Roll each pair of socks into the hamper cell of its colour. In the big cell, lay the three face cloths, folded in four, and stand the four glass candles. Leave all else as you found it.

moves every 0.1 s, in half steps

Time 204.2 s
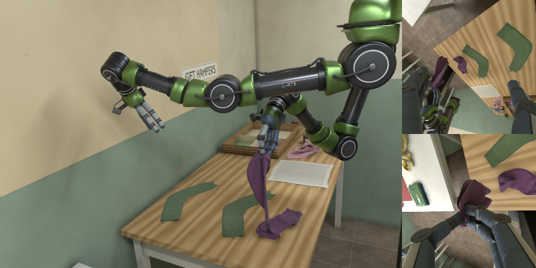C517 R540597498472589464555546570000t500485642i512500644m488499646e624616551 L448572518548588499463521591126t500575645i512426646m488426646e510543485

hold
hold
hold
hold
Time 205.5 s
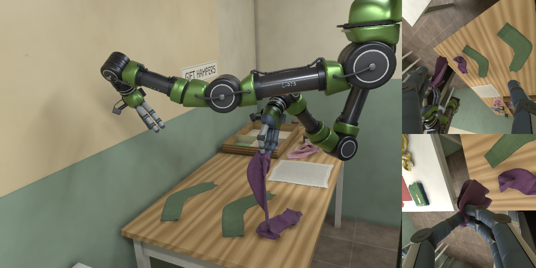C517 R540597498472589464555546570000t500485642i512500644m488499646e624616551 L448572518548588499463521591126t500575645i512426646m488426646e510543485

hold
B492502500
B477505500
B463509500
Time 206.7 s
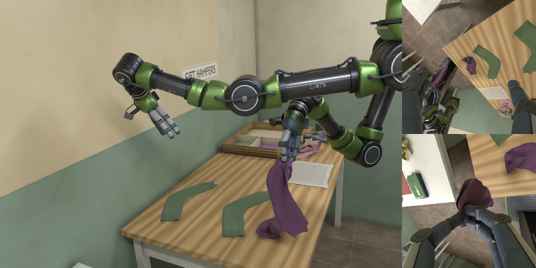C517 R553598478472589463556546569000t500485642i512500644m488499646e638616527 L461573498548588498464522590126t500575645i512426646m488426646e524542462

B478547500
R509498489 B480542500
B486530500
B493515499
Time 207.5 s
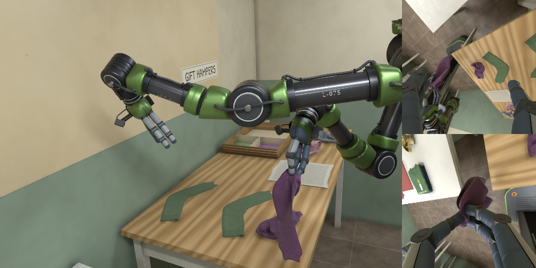C517 R553597457472589464556546569000t500485642i512500644m488499646e637616507 L461572477548588498464521591126t500575645i512426646m488426646e523543442

hold
hold
hold
hold
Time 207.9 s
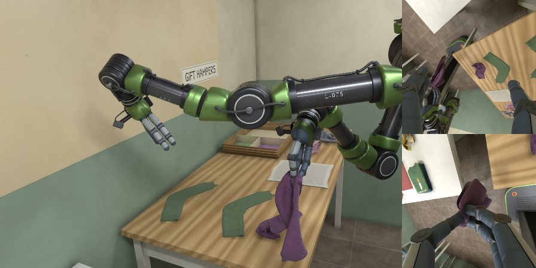C517 R552597454472589464555545570000t500485642i512500644m488499646e636616507 L461573473548588500463520591126t500575645i512426646m488426646e523543441

hold
hold
hold
hold
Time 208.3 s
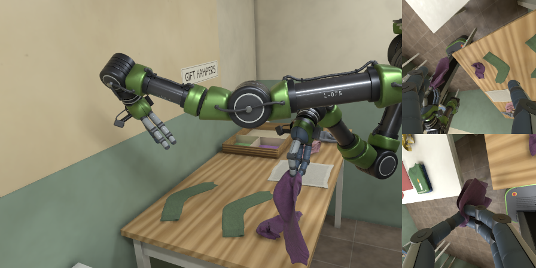C517 R553597455472589464555546570000t500485642i512500644m488499646e637616507 L461572475548588499463521591126t500575645i512426646m488426646e523543441

hold
hold
hold
hold
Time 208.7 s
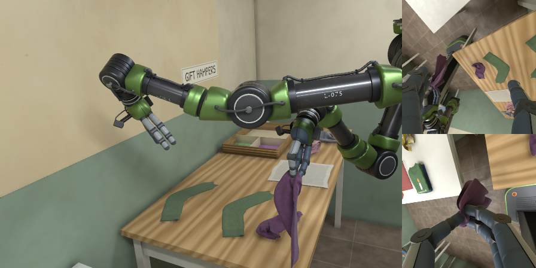C517 R553597455472589464555546570000t500485642i512500644m488499646e637616507 L461572474548588499463521591126t500575645i512426646m488426646e523543441

hold
hold
hold
hold
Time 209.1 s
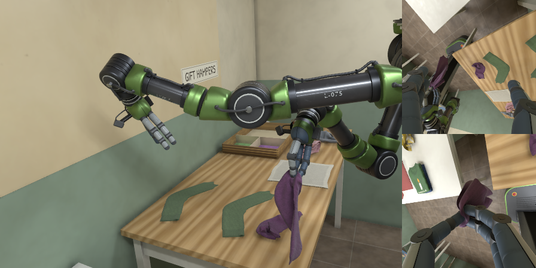C517 R553597455472589464555546570000t500485642i512500644m488499646e637616507 L461572474548588499463521591126t500575645i512426646m488426646e523543441

hold
hold
hold
hold
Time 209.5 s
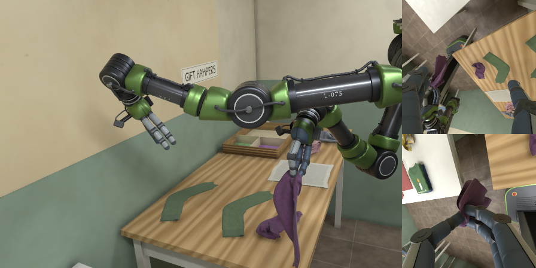C517 R553597455472589464555546570000t500485642i512500644m488499646e637616507 L461572474548588499463521591126t500575645i512426646m488426646e523543441

hold
hold
hold
hold
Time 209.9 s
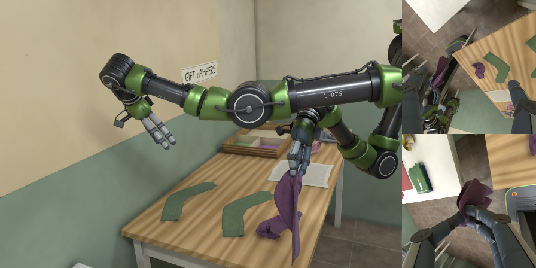C517 R553597455472589464555546570000t500485642i512500644m488499646e637616507 L461572474548588499463521591126t500575645i512426646m488426646e523543441

hold
hold
hold
hold
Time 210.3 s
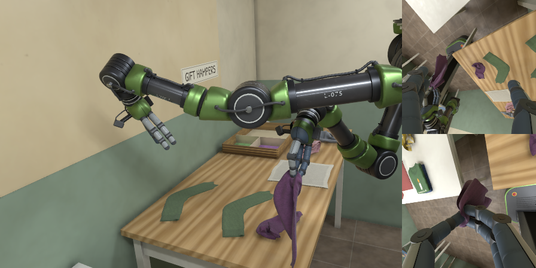C517 R553597455472589464555546570000t500485642i512500644m488499646e637616507 L461572474548588499463521591126t500575645i512426646m488426646e523543441

hold
hold
hold
hold
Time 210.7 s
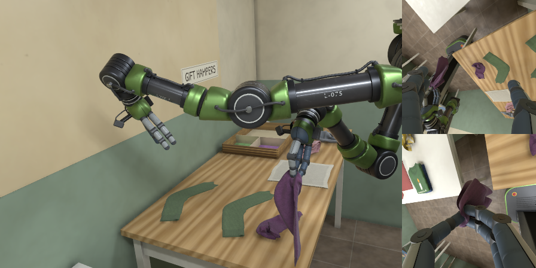C517 R553597455472589464555546570000t500485642i512500644m488499646e637616507 L461572474548588499463521591126t500575645i512426646m488426646e523543441

hold
hold
hold
hold
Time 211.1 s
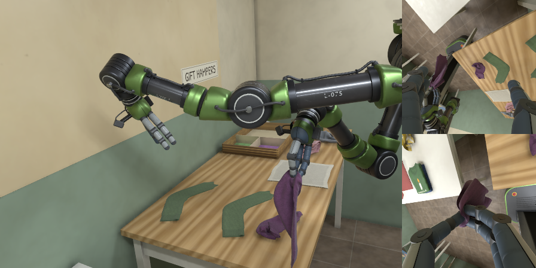C517 R553597455472589464555546570000t500485642i512500644m488499646e637616507 L461572474548588499463521591126t500575645i512426646m488426646e523543441

hold
hold
hold
hold
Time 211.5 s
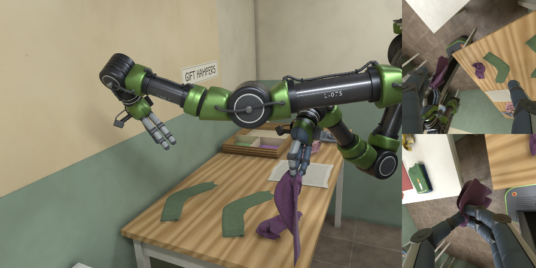C517 R553597455472589464555546570000t500485642i512500644m488499646e637616507 L461572474548588499463521591126t500575645i512426646m488426646e523543441

hold
hold
hold
hold
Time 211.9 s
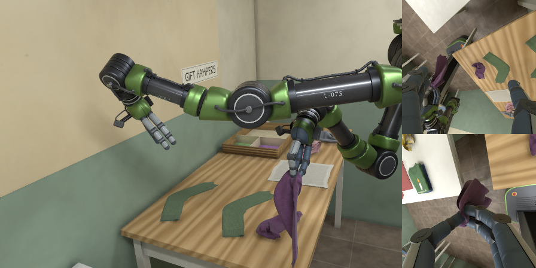C517 R553597455472589464555546570000t500485642i512500644m488499646e637616507 L461572474548588499463521591126t500575645i512426646m488426646e523543441

hold
hold
hold
hold
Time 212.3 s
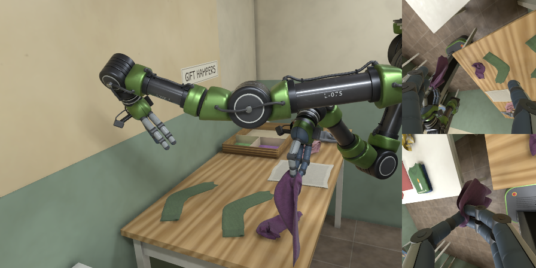C517 R553597455472589464555546570000t500485642i512500644m488499646e637616507 L461572474548588499463521591126t500575645i512426646m488426646e523543441

R505496517 Lt500491500i500509500m500509500
R506492536 Lt500487500i500512500m500513500
R509488562 Lt500488500i500511500m500512500
R509486583 Lt500489500i500511500m500511500
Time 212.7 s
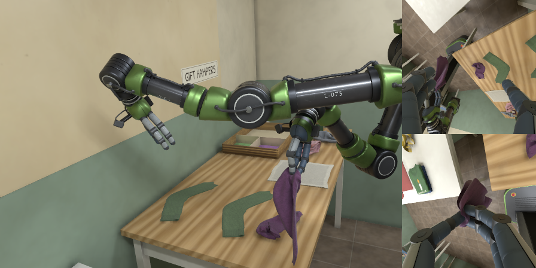C517 R553596459472589464555546570000t500485642i512500644m488499646e637616508 L461572474548588499463521591109t500564646i512437647m488438647e523543441

R511482597 Lt500488500i500511500m500512500
R512482603 Lt500488500i500511500m500512500
R513480604 Lt500489500i500511500m500512500
R512480603 Lt500488500i500511500m500512500
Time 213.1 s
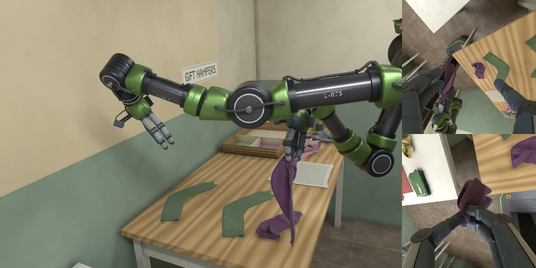C517 R554594475472589464555546570000t500485642i512500644m488499646e637617514 L461572474548588499463521591082t500550646i512450647m488452647e523543441

R512480603502498499500 Lt500488500i500511500m500512500
R512482603 Lt500488500i500512500m500512500
R513484604 Lt500488500i500512500m500512500
R513484606 Lt500488500i500512500m500512500
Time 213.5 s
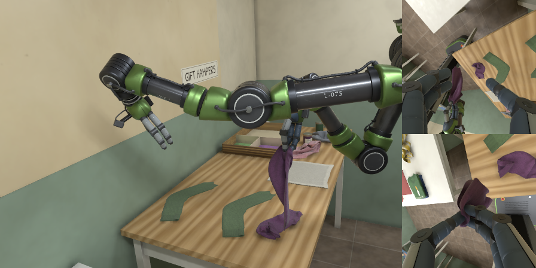C517 R556591491472589464555545570000t500485642i512500644m488499646e636616520 L461572474548588499463521591053t500535646i512464647m488466647e523543441

R515486606 Lt500495500i500511500m500505500
R517488605500502500500 L507498502t500495500i500506500m500505500
R519492605 L516504506502504506500t500498499i500501499m500502499
R521494604500504500500 L528510511504508513500t500493498i500503499m500505499
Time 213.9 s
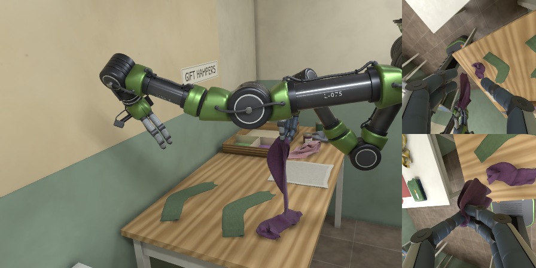C517 R558589508472589464555546570000t500485642i512500644m488499646e635616526 L461573474547588499464520591038t500528646i512473647m488474647e523544441

R521496604 L547520518508516521500t500498500m500502500
R521496604500504500500 L563528526510520528500t500496499i500505499m500503499
R523498604500504500500 L575534529511524532500t500502501i500500501m500499501
R523498604502504499500 L579536530512524534500i500499501
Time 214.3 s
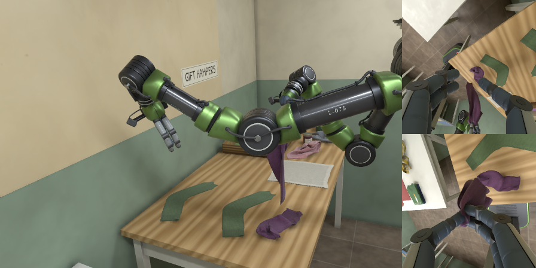C517 R561589524471589464557546569000t500485642i512500644m488499646e636615533 L469577478534594500470511595031t500524645i512476646m488476646e529563443

R525498603502504499500 L581536529512526534500
R522498602502504499500 L580538532514526534500
R522500602500506500500 L580540532514526534500
R522500602 L583544535514526534500
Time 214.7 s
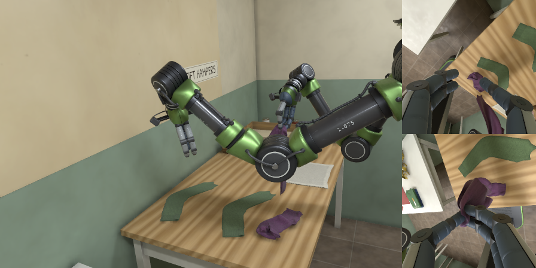C517 R565589541470589465558545567000t500485642i512500644m488499646e636614540 L480583483515599503483499599035t500526646i512475647m488475647e540582444

R525500603500504500500 L583546537511526530500
R525498603502504499500 L586550540509526526500
R527498603502506499500 L584552541505524517500
R526498601500506500500 L583556543500524508500
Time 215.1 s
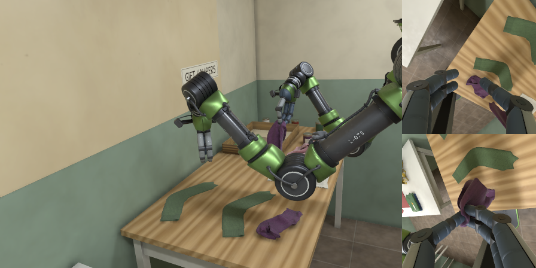C517 R568589557470589466560545566000t500486642i512500644m488499646e637612548 L493591489501600508498492600035t500526646i512475647m488475647e553596445

R528498600500508500500 L579556544497522503500
R528498600500510500500 L579558544496522501500
R530500600502510499500 L579558544496520499500
R532500599502510501500 L579558544496520499500
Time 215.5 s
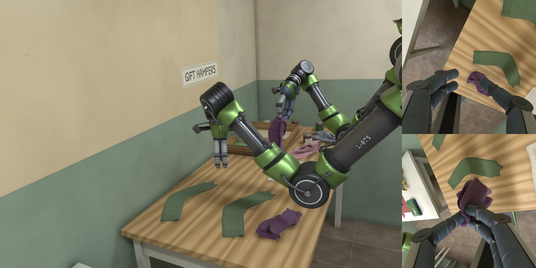C517 R573589574468589467563546563000t500486642i512500644m488499646e639609555 L506601496500600506510494599035t500526646i512475647m488475647e562603447

R532498599502512499500 L579558544496520499500
R534498599500512500500 L579558544496520501500
R532498599500512500500 L576558543498520501500
R534498599500512500500 L576558543498520501500
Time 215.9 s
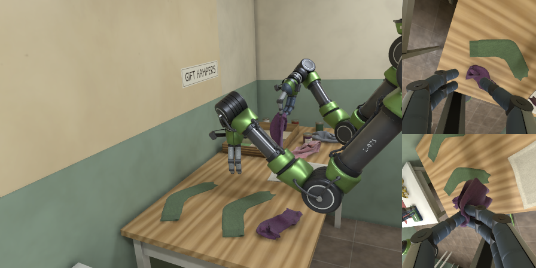C517 R578589590466589469567546559000t500486642i512500644m488499646e641606563 L518610504500600503521497598035t500526646i512475647m488475647e572608448

R533498597502512499500 L576560543498520501500
R533498597502512499500 L576560543496522501500
R531498597502512501500 L576560543496522499500
R528498594501512502500 L576560543496520499500
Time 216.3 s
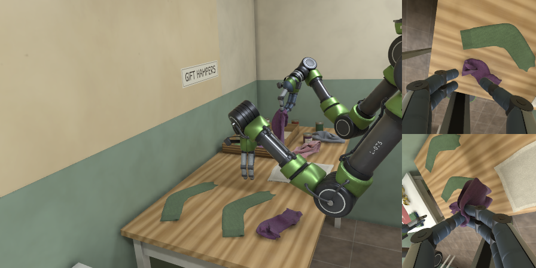C517 R583589606464589472570546554000t500486642i512500644m488499646e643602570 L530620511500600501532499595035t500526646i512475647m488475647e581612448

R525498582501510502500 L576562541498518499500
R520498565500508500500 L575564539498514501500
R513498538 L575566537500510500500
L573566538500508500500
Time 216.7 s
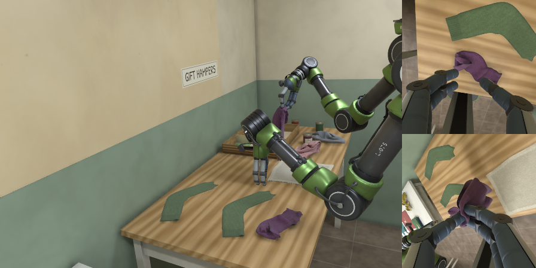C517 R586589618462589473573546551000t500486642i512500644m488499646e645598576 L542630518500600499540501592035t500526646i512475647m488475647e588615447

R503498503502502499500 L573566538502508499500
L572568536502508499500
L572568536502508499500
L570568536500508500500
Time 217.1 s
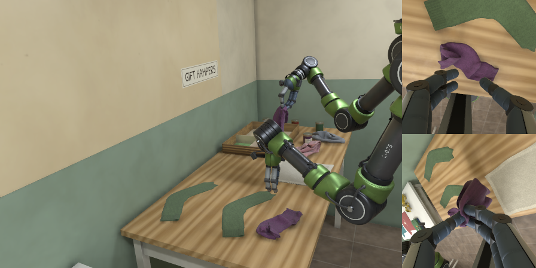C517 R586589619462589474573546551000t500486642i512500644m488499646e645598577 L554641524500600500544500590035t500526646i512475647m488475647e595617445

L570568536500508500500
L571568538502508501500
L572568536502508501500
L570568534502508499500
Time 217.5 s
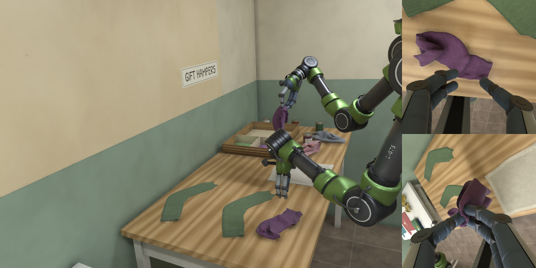C517 R586589619462589474573546551000t500486642i512500644m488499646e645598576 L565652530500600500548500588035t500526646i512475647m488475647e600618443

L560558529
L548546524500506500500
L531528514
hold
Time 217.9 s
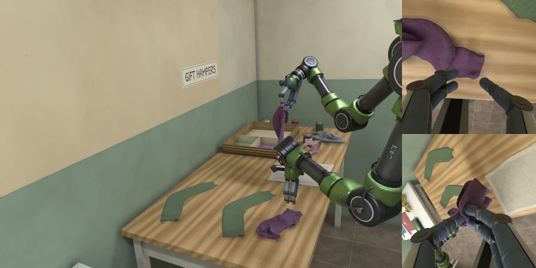C517 R586589619462589474573546551000t500486642i512500644m488499646e645598576 L573661535500600499551501586035t500526646i512475647m488475647e602619443

hold
L504500499502500499500
hold
L501498498
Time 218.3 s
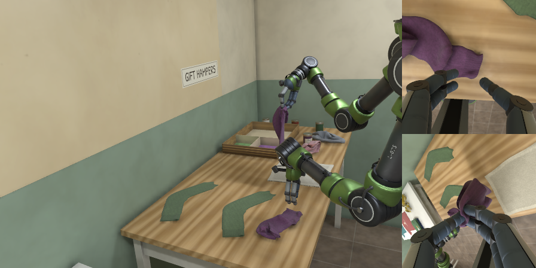C517 R586589619462589474573546551000t500486642i512500644m488499646e645598576 L574661535500600500551500586035t500526646i512475647m488475647e603619443

hold
hold
R503496495 L499498496
R502496493 L498498494
